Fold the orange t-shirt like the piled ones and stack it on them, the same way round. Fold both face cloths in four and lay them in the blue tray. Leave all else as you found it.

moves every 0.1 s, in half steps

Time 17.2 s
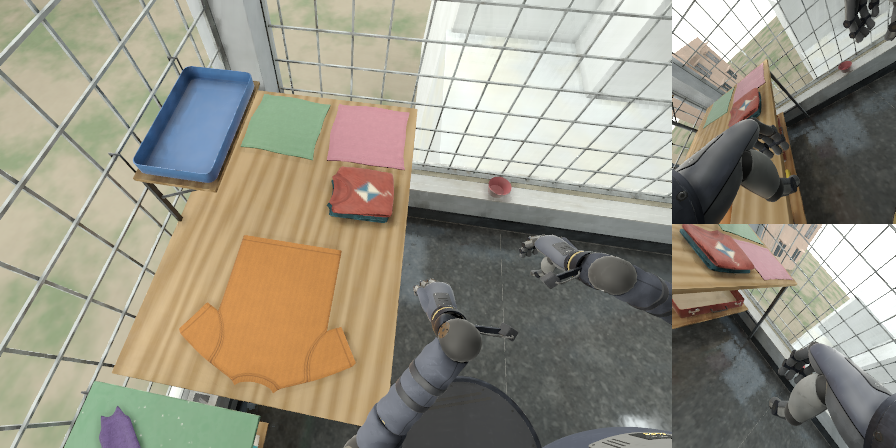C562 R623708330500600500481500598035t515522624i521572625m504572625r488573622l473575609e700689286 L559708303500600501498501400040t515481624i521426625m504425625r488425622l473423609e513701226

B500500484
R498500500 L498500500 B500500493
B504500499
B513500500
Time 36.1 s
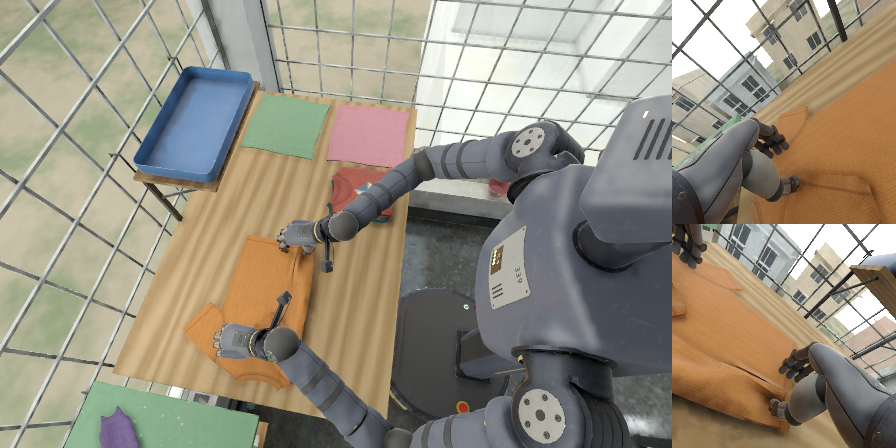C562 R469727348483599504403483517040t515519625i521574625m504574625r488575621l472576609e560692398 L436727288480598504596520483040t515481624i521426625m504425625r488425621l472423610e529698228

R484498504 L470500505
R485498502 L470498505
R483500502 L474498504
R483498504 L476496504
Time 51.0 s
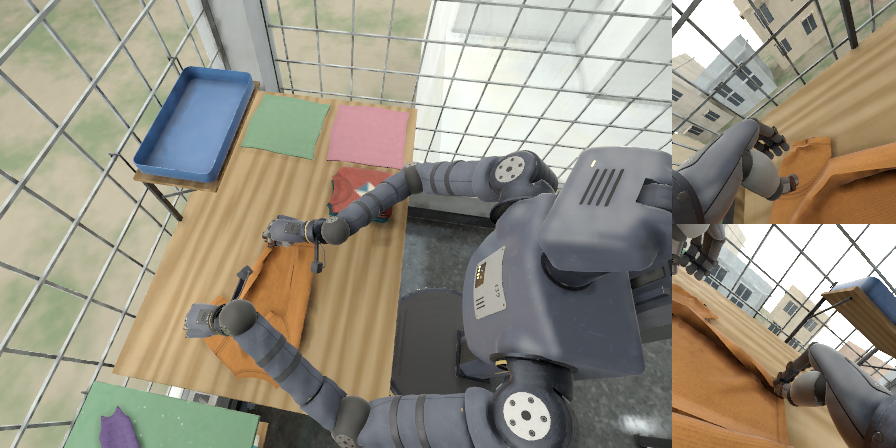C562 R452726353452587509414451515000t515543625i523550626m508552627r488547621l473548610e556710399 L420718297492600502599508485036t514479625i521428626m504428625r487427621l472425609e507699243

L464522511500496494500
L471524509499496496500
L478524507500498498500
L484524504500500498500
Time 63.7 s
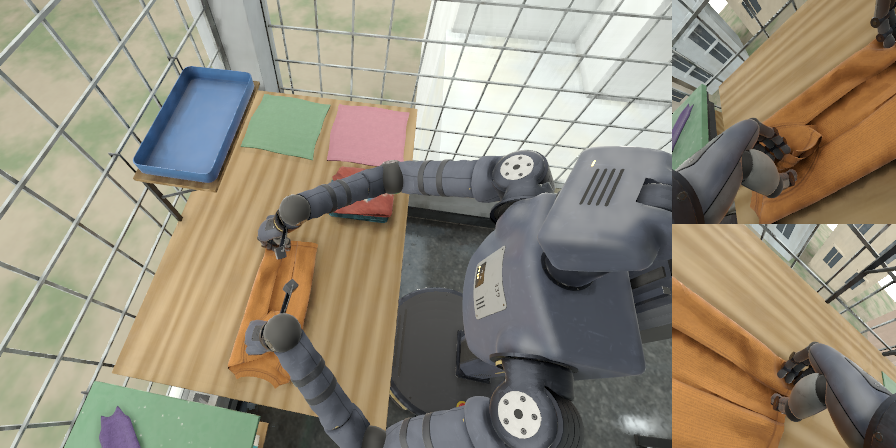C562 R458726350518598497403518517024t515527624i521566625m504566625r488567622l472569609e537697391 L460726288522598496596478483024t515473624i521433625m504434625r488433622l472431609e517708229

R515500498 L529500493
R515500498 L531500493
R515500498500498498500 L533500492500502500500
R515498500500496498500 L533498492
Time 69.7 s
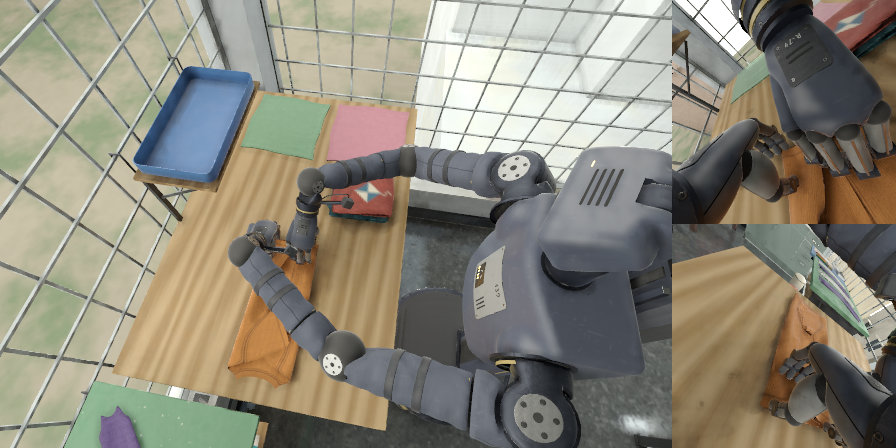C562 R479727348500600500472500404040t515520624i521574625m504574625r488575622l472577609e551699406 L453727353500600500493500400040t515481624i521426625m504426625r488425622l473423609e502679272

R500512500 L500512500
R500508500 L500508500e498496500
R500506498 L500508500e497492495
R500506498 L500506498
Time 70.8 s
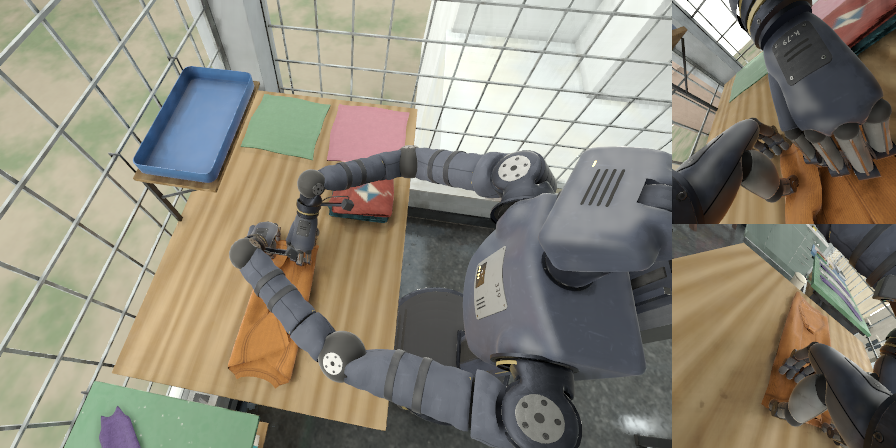C562 R479729348500600500472500404040t515519624i521574625m504574625r488575622l472577609e551700406 L453729353500600500493500400040t515480624i521426626m504426625r488425622l473423609e502679272

L500506500e497494497
Ri500495500l500495500 Lt501495500i500507500m500505500r500505500
Rt501505500i500494500m500495500r500494500l500495500 Lt501493500i500507500m500505500r500505500l500505500
Rt501505500m500495500r500494500l500495500 L498506501t501493500i500507500m500505500r500505500l500505500
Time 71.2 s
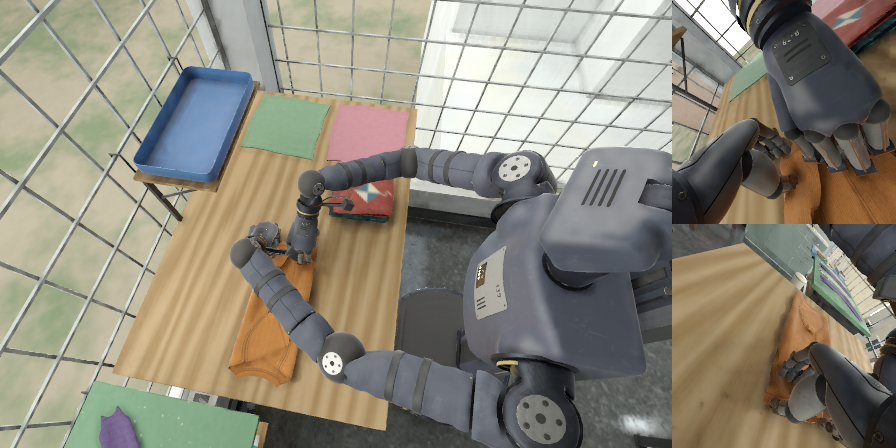C562 R479729347500600500472500404030t514524624i521568626m504568625r488567622l472570609e551700406 L453729352500600500493500400028t514476625i521434626m504432625r488432622l472430609e501678271

Ri500494500m500495500r500494500l500495500 Lt501494500i500507500m500505500r500505500l500505500
Rt500505500i500494500m500495500r500494500l500495500 Lt500493499i500507499m500505500r500505500l500505500
Rt500505500i500494500m500495500r500494500l500495500 Lt500493499i500508499m500505500r500505500l500505500
Rt500506500i500493500m500495500r500494500l500495500 Li500507500m500505500r500505500l500505500
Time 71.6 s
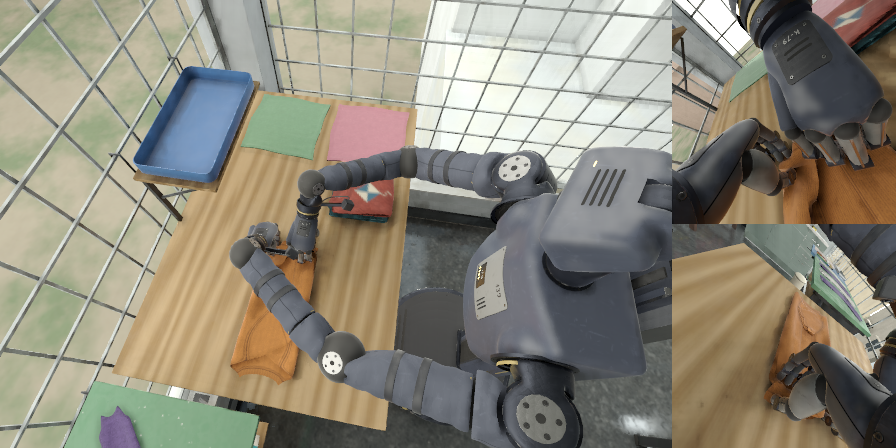C562 R479729347500600500472500404020t515527625i521562626m504562625r488559622l472564609e551700406 L453729352500600500493500400015t514471624i521442626m504439625r488438622l472436609e501678271

Rt500506500i500493500m500495500r500494500l500495500 Lt501495500i500505500m500505500r500505500l500505500
Rt501507500i500493500m500495500r500494500l500495500 Lt501495500i500506500m500505500r500505500l500505500
Rt501507499i500492499m500495500r500494499l500494500 Lt501494500i500508499m500505500r500505500l500505500
Rt501508499i500491499m500495500r500494499l500494500 Lt501493500m500506500r500505500l500505500
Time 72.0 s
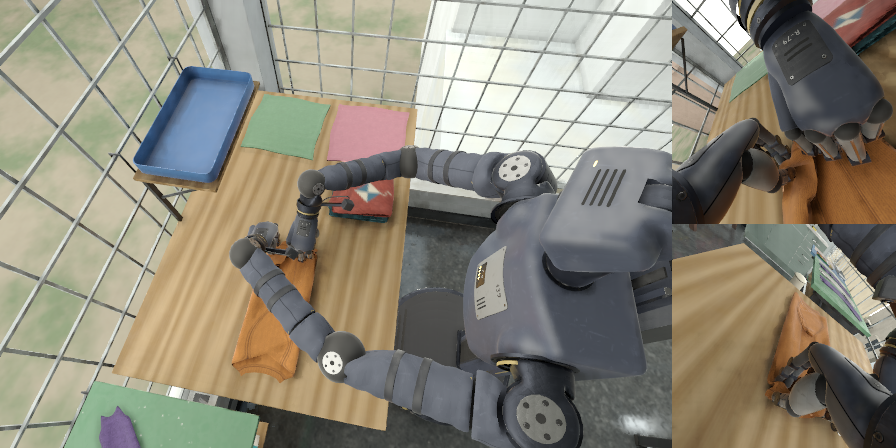C562 R479729347499600500472500404010t515532625i521556626m504557626r488552622l472557609e551700406 L453729352500600500493500400008t514468625i522447626m504444626r488444622l472442609e501678271

Rt500508499i500491498m500494499r500494500l500494500 Lt501492500i499507498m500506500r500505500l500505500
Rt500503500i500491498m500494500l500494500 Lt501497499m500506499r500505500l500506500
Rm500494500l501495500 Lm500507499r500505500l500506500
Ri500497499m500495500 Lt501486496i499507498m500503498r500505500
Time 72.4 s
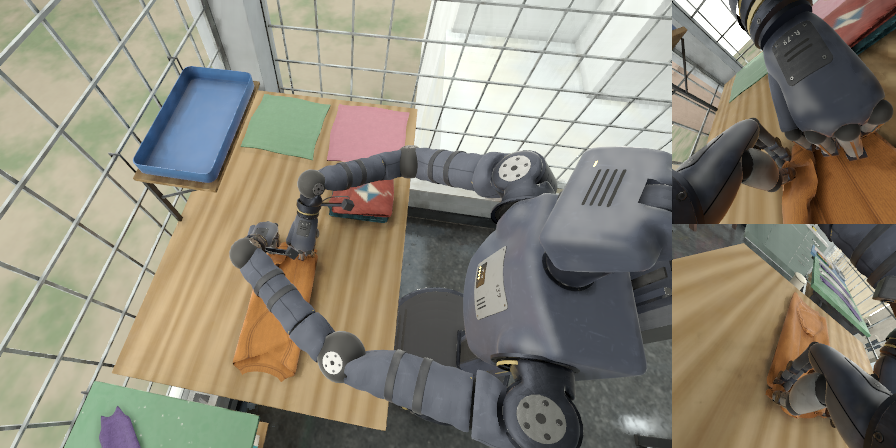C562 R479729347499600500472500404004t514532625i522551626m504551626r488547622l472550610e551700406 L453729353500600500493500400004t514469625i521450626m504450626r488450622l472449609e501678271

Rt501510497i499495498m500498498 Lt503473491i499513495m501505497l501503500
Rt503524492i498488495m500495496 Lt505461484i498518492m501508495
Rt504535485i498482492m501492495 Lt505460481i497520490m501510494
Rt505538482i498479490m501490495
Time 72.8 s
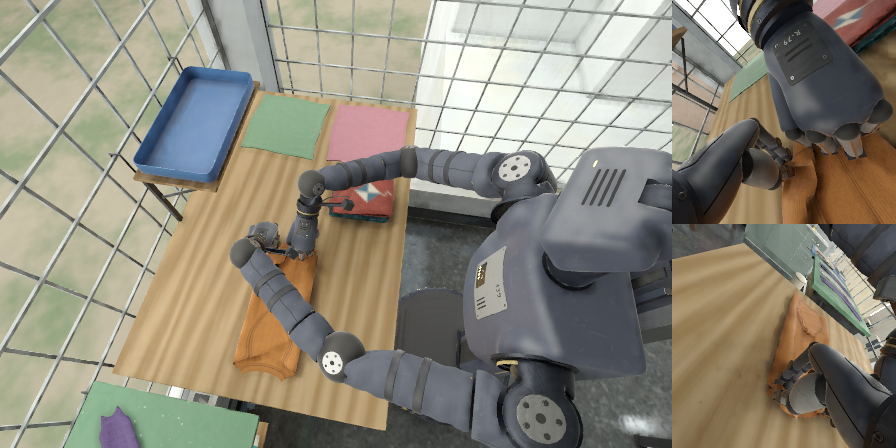C562 R479729348499600500472500404001t514535625i520551626m505551625r488547622l473549609e551700406 L453729352500600500493500400002t515465625i522450626m504448626r488453622l473451609e501678271

Li497520490
Rm500490495
hold
R500504500 L498502500
R500500500 L498498500
R499494498 L497490497e494488490
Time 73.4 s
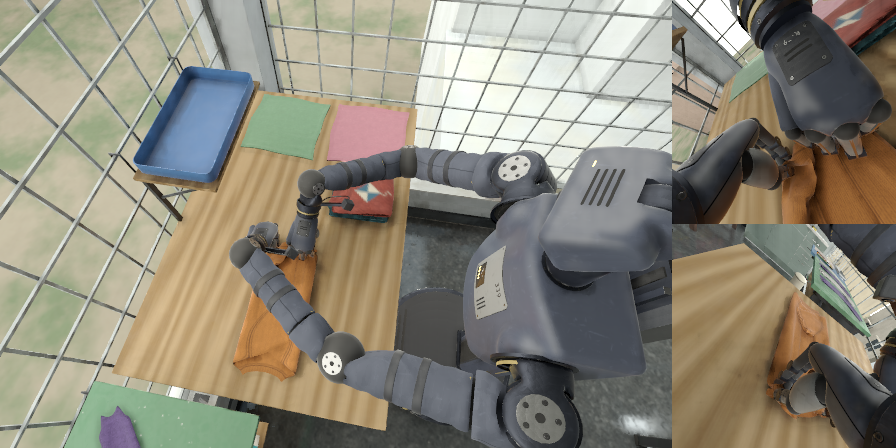C562 R479729348500600500472500404001t514535625i521551626m504551626r488547622l473549609e551700406 L453729352500600500493500400001t514465625i521449626m504448626r488453622l473451609e501678271

R500486494 L497484495e491484487
R501480490 L498478493
R501476490 L499476489
R499474487 L495472486
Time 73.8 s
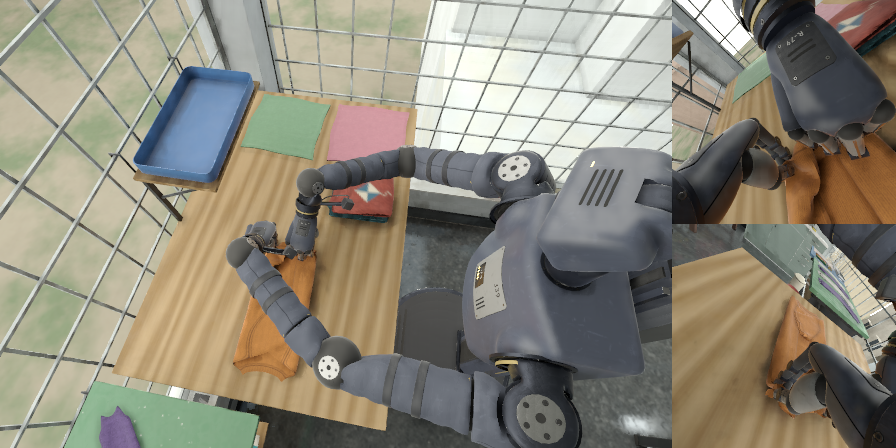C562 R479725346500600500472500404001t514536625i521551626m504552626r488547622l473549609e549699405 L452725351500600500493500400001t514465625i521449626m504448626r488453622l473451609e499675268

R498472485 L495472486
R496470483 L496470483
R497470479 L495470480
R496470474 L492470475
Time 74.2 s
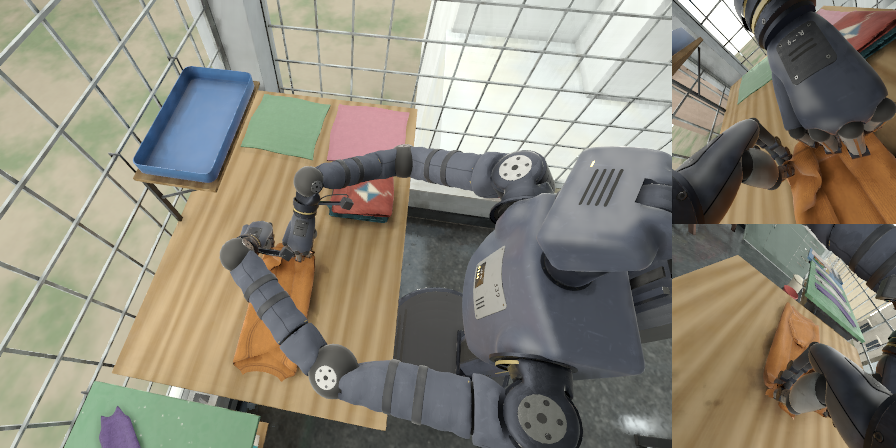C562 R479719342500600500472500404001t514536625i521551626m504552626r488547622l473549609e546697404 L451718347500600500493500400001t514465625i521449626m504448626r488453622l473451609e498673264

R495470470502500500500 L493470471
R496472468 L494472467502500500500
R496472468 L494472467
R495476470502500499500 L494476467
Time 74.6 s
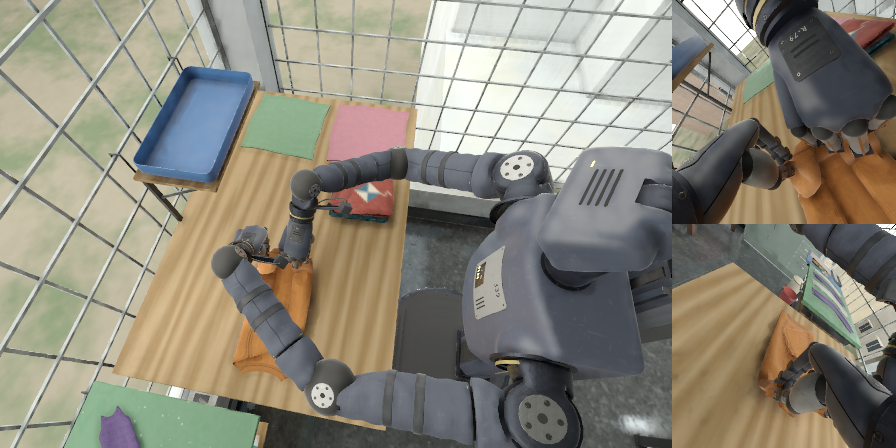C562 R478712335500600501472501404001t514536625i521551626m504552626r488547622l473549609e541694400 L449712341500600501493501400001t514465625i521449626m504448626r488453622l473451609e496671257

R495478470 L495478472
R496482474 L496480476502500499500
R497484481 L497484481
R499490489 L499492489
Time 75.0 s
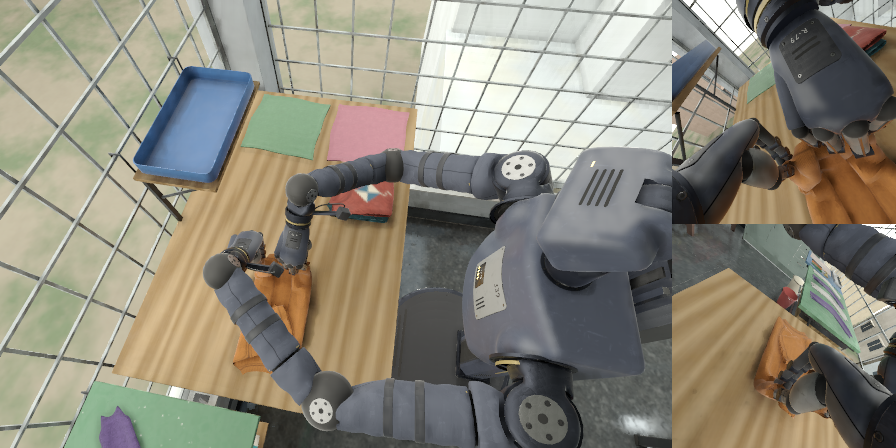C562 R477708330500600502472502404001t514536625i521551626m504552626r488547622l473549609e537692396 L448708335500600502493502400001t514465625i521449626m504448626r488453622l473451609e496671252

L499498496
hold
hold
R500494494 L500492494
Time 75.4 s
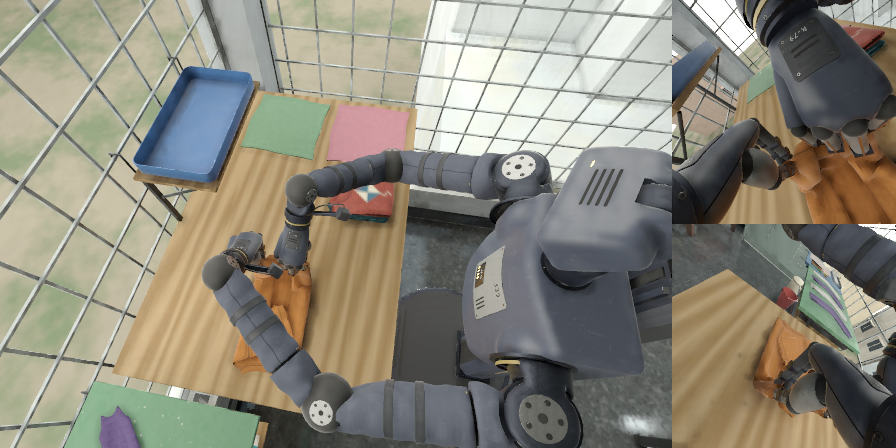C562 R477708330500600502472502404001t514536625i521551626m504552626r488547622l473549609e537692396 L448707335500600502493502400001t514465625i521449626m504448626r488453622l473451609e496671252

R499486487 L497486487e497486487
R499480481 L496480483
R497478479 L497478481
R496478476 L496478476
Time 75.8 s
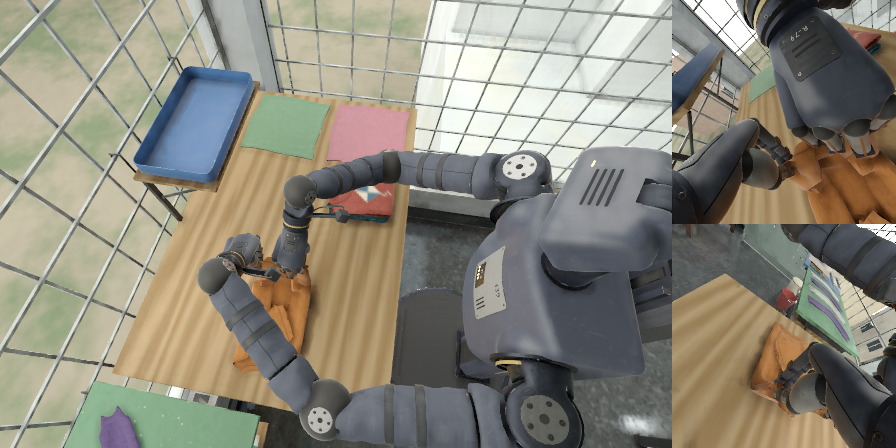C562 R476704326500600502472502404001t514536625i521551626m504552626r488547622l473549609e534690394 L448704331500600502493502400001t514465625i521449626m504448626r488453622l473451609e495668249

R496478474502500499500 L496476474
R495476472 L495476472502500500500
R495476470502502500500 L493476469
R494478467 L494478466502500499500
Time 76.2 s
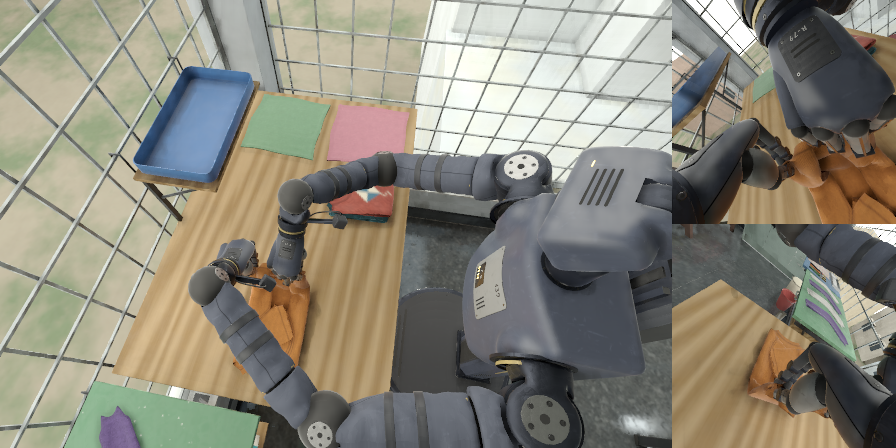C562 R475699320501600503472503404001t514536625i521551626m504552626r488547622l473549609e530686389 L447699325500600503494503400001t514465625i521449626m504448626r488453622l473451609e495667244

R494480466 L494480466
R493482463502500499500 L493484463502498500500
R494486459 L493486461
R494492457502502499500 L494492457502500499500
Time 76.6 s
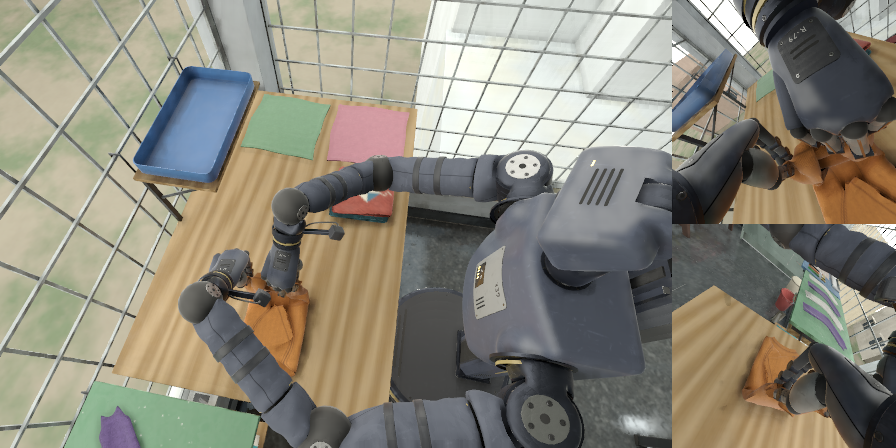C562 R473695312501600504471505404001t514536625i521551626m504552626r488547622l473549609e526683383 L445695317500600505494505400001t514465625i521449626m504448626r488453622l473451609e495666238

R494496457 L492496457502500499500
R492502457502502500500 L492502457502498500500
R491506454504500501500 L493506455502498500500
R492510452504500499500 L492512450504500499500
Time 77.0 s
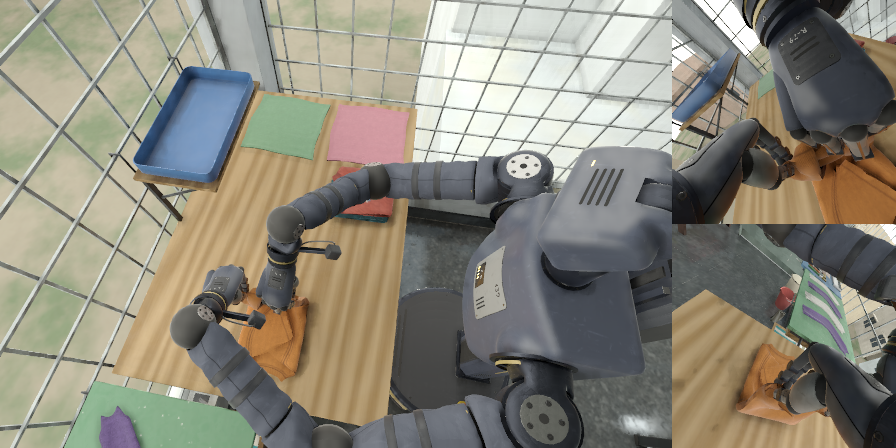C562 R472695303502600507470507405001t514536625i521551626m504552626r488547622l473549609e523681375 L444695308500600507495507400001t514465625i521449626m504448626r488453622l473451609e496668230

R492514450502502499500 L492516450504500499500
R492518450502502499500 L492518452504498499500e509506465
R491518454504502499500e491488465 L491518454
R493520455e490482473 L493520455504498501500
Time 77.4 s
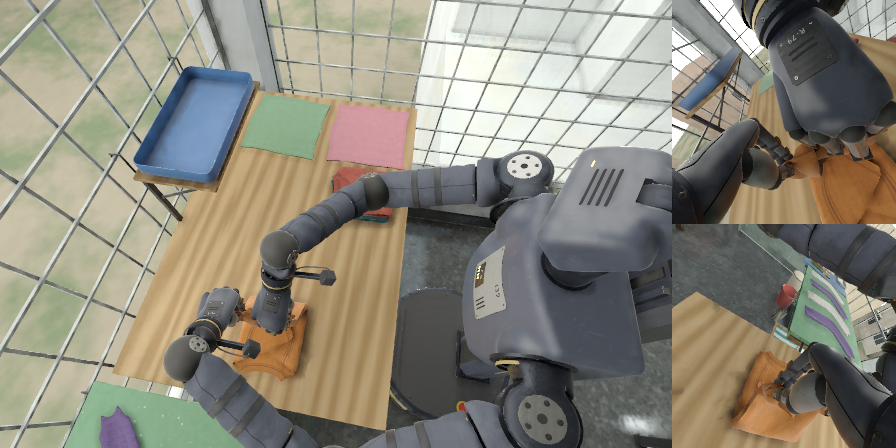C562 R470699292503600509469510405001t514536625i521551626m504551626r488547622l473549609e520679366 L442699297500600510496510401001t514465625i521449626m504448626r488453622l473451609e499670223

R494522457504502501500e490478475 L492524457504498499500
R494526459504500499500e492478475 L492528459504500499500
R493530461504500499500e492478473 L493530461504500499500
R493534463502502499500e494484474 L493534463504498501500
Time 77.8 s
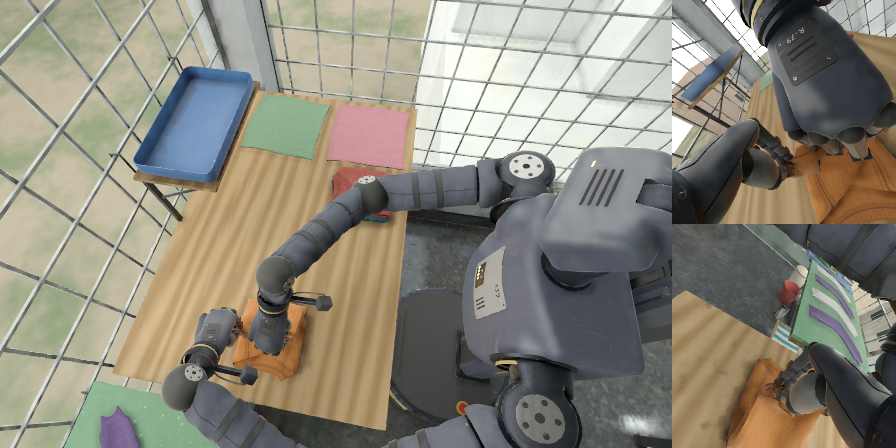C562 R468705283504599513469513406001t514536625i521551626m504552626r488547622l473549609e519674361 L440705288501599513497513401001t514465625i521448626m504448626r488453622l473451609e501673217

R494534466502502499500e496484476 L494534467504498501500
R495534470502502500500e495484478 L495534470
R494532476502502500500e497484481 L496532474502498499500
R497530481e496486483 L497530481
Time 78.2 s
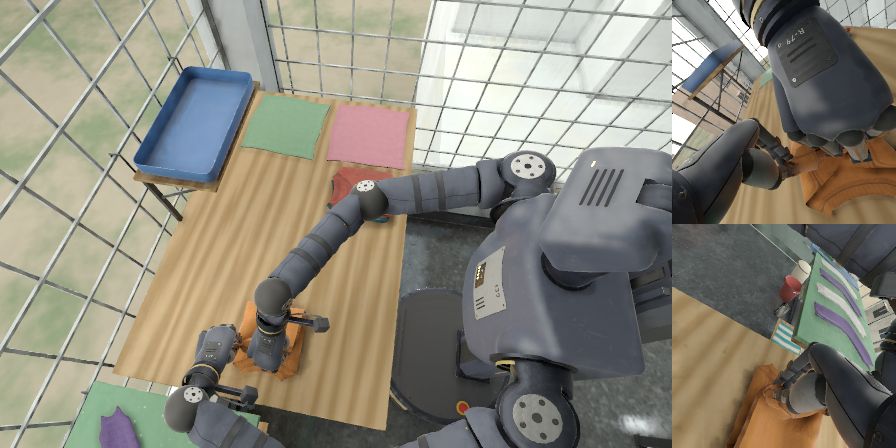C562 R467712277505599515468516407001t514536625i521551626m504552626r488547622l473549609e518671355 L439712282501599516498516401001t514465625i521448626m504448626r488453622l473451609e504677214

R498528483502502500500e498488485 L498528483502500500500
R498526485e498494483 L498526485502500500500
R499524487e498496485 L499526487502498500500
R499522489500500498500e502500486 L498522491
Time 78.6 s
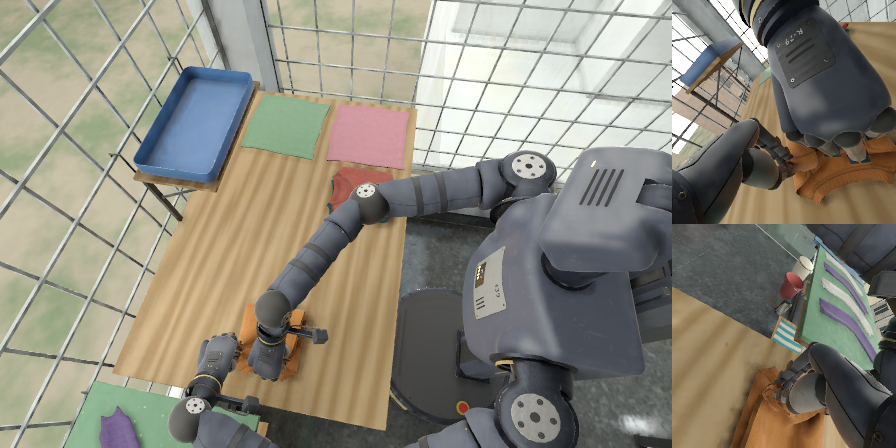C562 R467718273505599516467517407001t514536625i521551626m504552626r488547622l473549609e517669352 L438718278500599517499517401001t514465625i521448626m504448626r488453622l473451609e505680213

R498520493500502500500e499498489 L500520494t506462482
R500518494 L500518494500498500500
R499512498 L499514496
R500508498 L499508498
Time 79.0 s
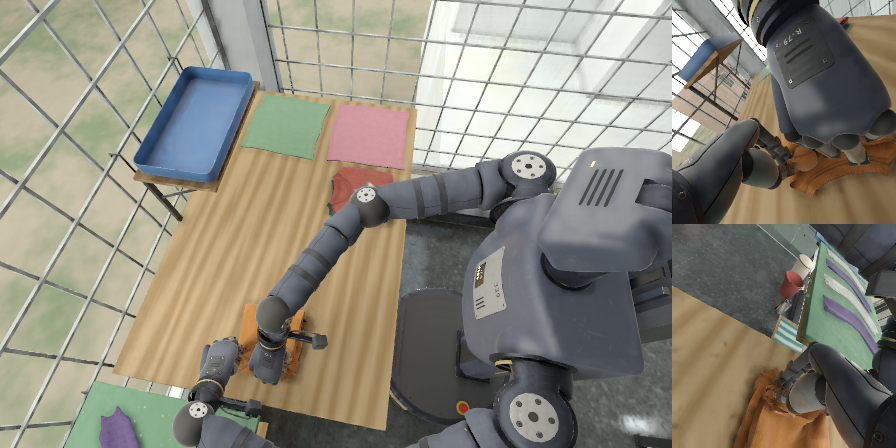C562 R466722272505599516466517407001t514536625i521551626m504552626r488547622l473549609e518669350 L438722277500598517500517402001t514464625i521448626m504447626r488453622l473451609e506681213

hold
hold
hold
R502500499t505532485i498482492m500492495r500501500l499501500 L502500499t505467485i498519492m500509495r500498500l499498500
R505500497t503516493i500495497m500501498r499510501l498507501 L505500497t503483493i500506497m500500498r499493500l498491501
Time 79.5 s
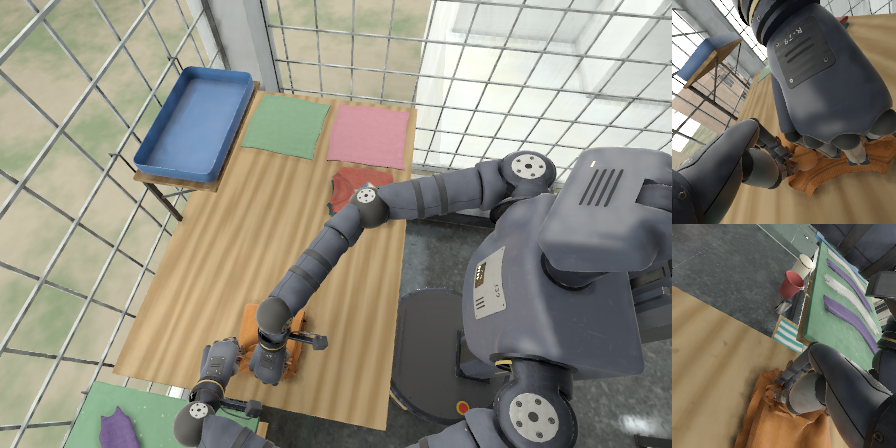C562 R466722272505599516466517407001t514536625i522551626m504552626r488548622l473550609e518669350 L438722277500599517500517401002t514464625i522448626m504447626r488452622l472450609e506681213

R507500496t501497499i500511501m500511500r500514500l498515501 L505500495t501503499i500490500m500489500r499483500l499484501
R505500495t501490500i499515500m500514500r500515500l500516500 L505498495t501510500i499485501m500486500r500485500l500481500
Rt501487501i499517500m500514500r501509499 Lt501511499i499484499m500487499r501491499l501489499
Ri499510499m500508500r500508499l501506499 L502500500t501510500i499488498m500493499r501493500l501494499
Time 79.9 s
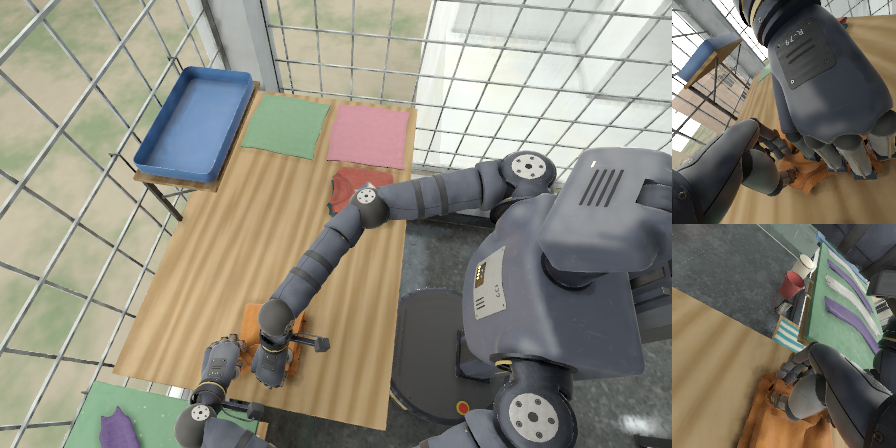C562 R467723271505599516466517407025t515527624i521567626m504567625r488563622l472566610e518670350 L439722276500598517500517402024t515473624i521434626m504433625r488437621l472432610e507682211

Rt500497500i500503499m500503500l501505499 Lt500503500i500496499m500498500r500495500l501497499
Rm500499500 Li500500499
R502498500i500498500m500499500l500502500 Li500502500m500501500
Lt500499500m500501500
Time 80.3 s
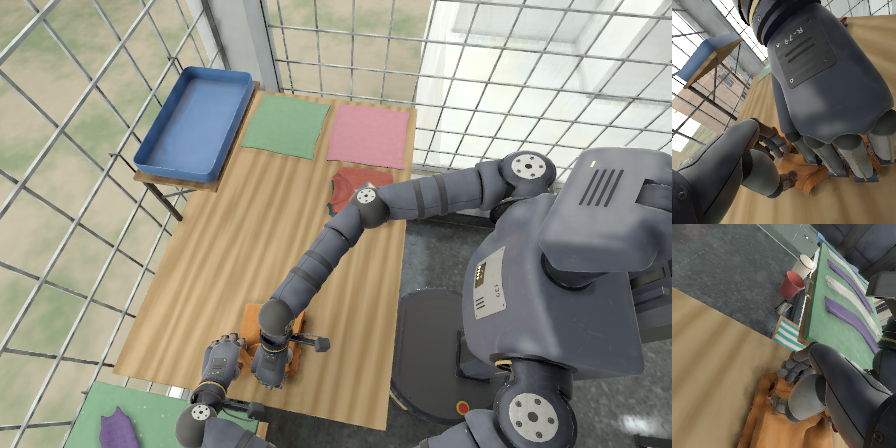C562 R467722271505599516466517407027t515526624i521568625m504567625r487568621l473570609e518670350 L439722276500598517500517402027t515474625i521432625m504432625r488432622l473430609e507682211

hold
hold
R497500512496500501500 L504500509496500501500
R496500524491500504500e498500541 L510500519490500499500
R497502528486500505500e499502551 L511500521485500500500
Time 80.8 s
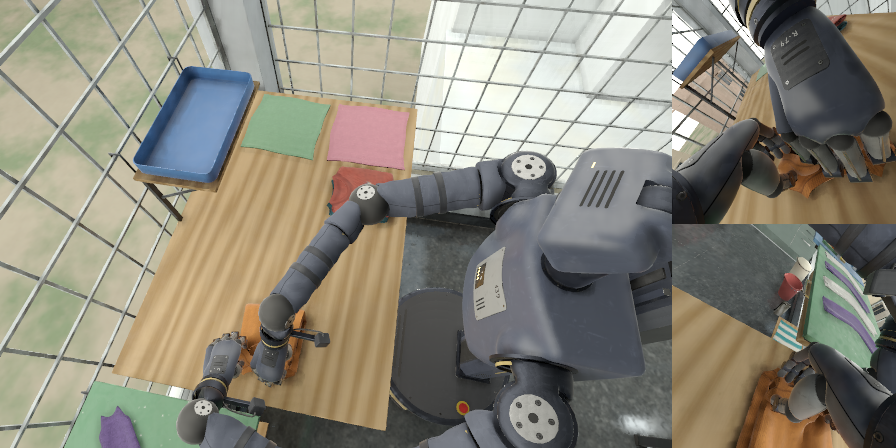C562 R467722273504599513466513407026t515526624i521567625m504567625r487568621l472570609e517670354 L440723278500599514500514401026t515474624i521433625m504433625r488432622l473430609e506681212

R498502524486500505500e502504548 L510500519485500500500
R500504516484500504500 L507502514484500500500
R499504510484500506500 L504502509484500500500
R500506506484500506500 L503504505484500500500
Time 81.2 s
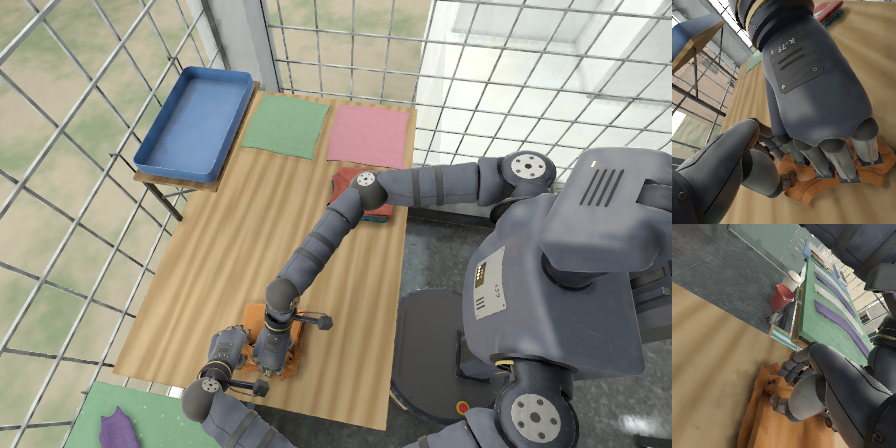C562 R466723276500600501466501406026t515526624i521567625m504567625r487568621l472570609e518672364 L442723280500600502500502400026t515474624i521433625m504433625r488432622l473430609e505679214

R501508504482500506500 L501506502482500499500
R502510500482500506500 L500508500482500499500
R500508498484500506500 L498508500484502500500
R500504494489500503500 L499506496487500501500
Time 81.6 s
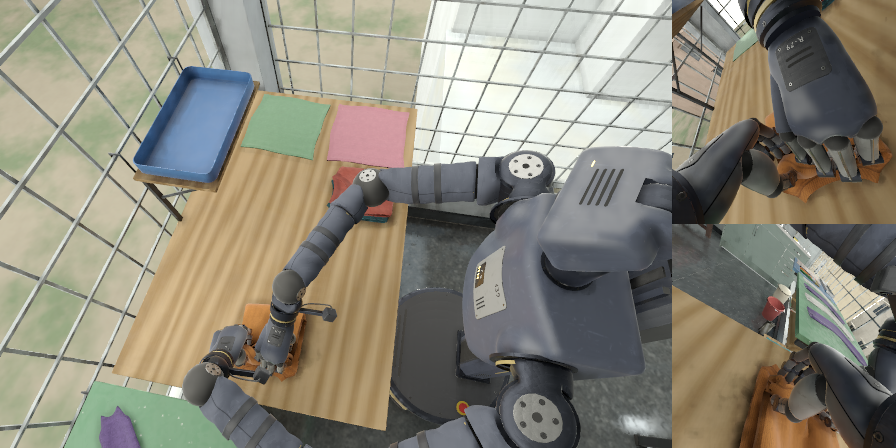C562 R466725276495599489466488407026t515526624i521567625m504567625r487568621l472570609e521678369 L442725280500599489500489401026t515474624i521433625m504433625r488432622l473430609e503677217

R499502489493500502500 L499502489492500500500
R499502481 L499500481496500501500
R496500476498500501500 L495500478498500501500
R494500474 L494500474498500500500
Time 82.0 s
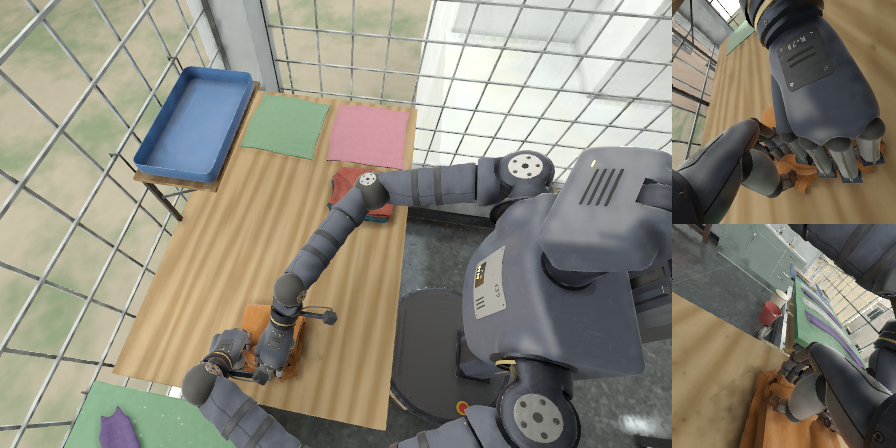C562 R466725272494599485466484407026t515526624i521567625m504567625r487568621l472570609e521680367 L441725277500599484500484401026t515474624i521433625m504433625r488432622l473430609e503676216

R495500470498500501500e494488476 L495500472498500500500
R495500472e491480477 L496500474
R495498472e494482476 L496500474
R495500472e495492470 L495500472498500500500
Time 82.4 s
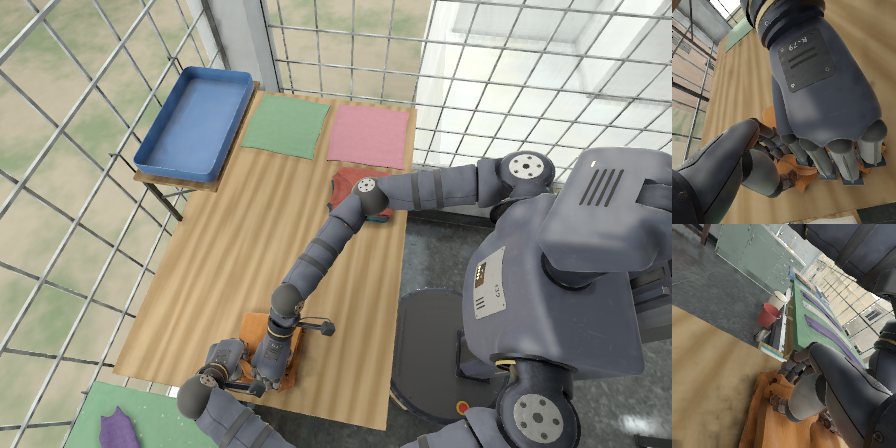C562 R465725266494599484466483407026t515526624i521567625m504567625r487568621l472570609e519677361 L440725271500599484500484401026t515474624i521433625m504433625r488432622l473430609e503676214

R494500467e498496467 L495500470
R493500469 L495500470
R495498472 L495498472
R497498479 L497498481
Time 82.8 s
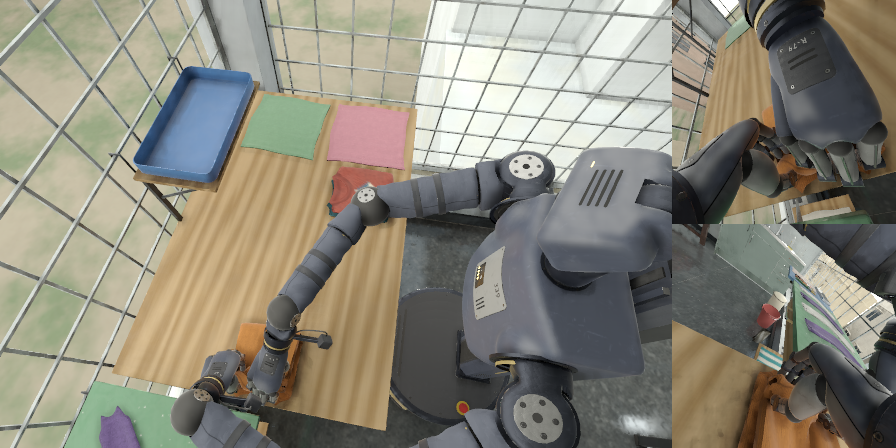C562 R463725260494599484466483407026t515526624i521567625m504567625r487568621l472570609e519676354 L439725264500599483500483401026t515474624i521433625m504433625r488432622l473430609e504675212

R502498486 L497498489
R503490497500504500500 L497490495502500500500
R508482502502508499500 L498482501504502501500
R511472507505512497500 L495472505506502500500
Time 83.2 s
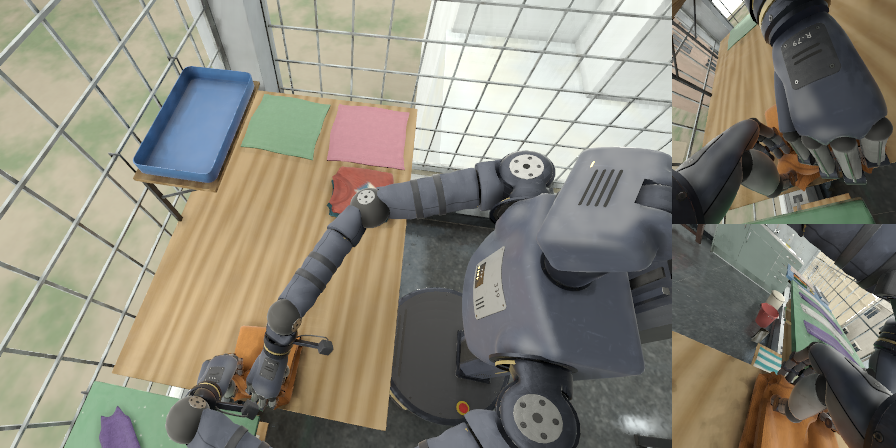C562 R464723258494599485464484408026t515526624i521567625m504567625r487568621l472570609e519674353 L438723263500599484500484401026t515474624i521433625m504433625r488432622l473430609e504675211

R512466511507516498500 L492468506508502500500
R511464513507518496500 L492466506508504500500
R511468513507520496500 L494470509506504500500
R509476515507520498500 L494476509506504500500
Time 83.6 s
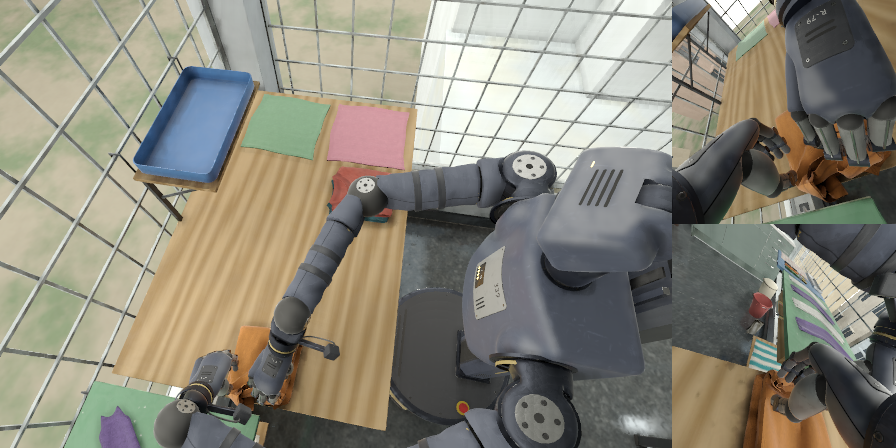C562 R466716261495599491451490413026t515526624i521567625m504567625r487568621l472570609e517667357 L437716264500599490497490401026t515474624i521433625m504433625r488432622l473430609e503673213

R508482517505520497500 L496482509506504500500e494488507
R508488518503522497500 L497486514504504499500
R507490520503524497500 L496488515504504501500
R507490520503524497500 L499488520504506501500
